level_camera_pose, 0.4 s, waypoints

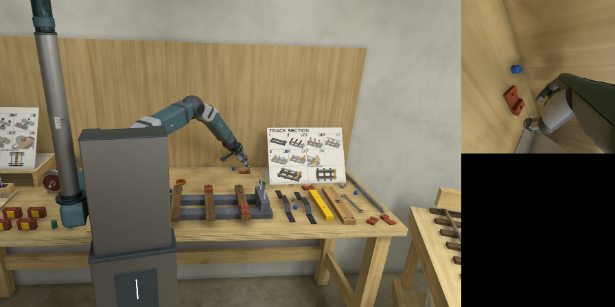R 121 727 1677, 62 79 5, -8 0 100, 28, tips 15 17 124, 15 77 125, 6 44 74. Base. Camera 781, 1 37 93, 100 -4 0
R530682669562579505492500600028t500500500i500500500m500500500 B500500500

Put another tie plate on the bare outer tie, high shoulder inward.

R530691669561579505492500600028m500500499
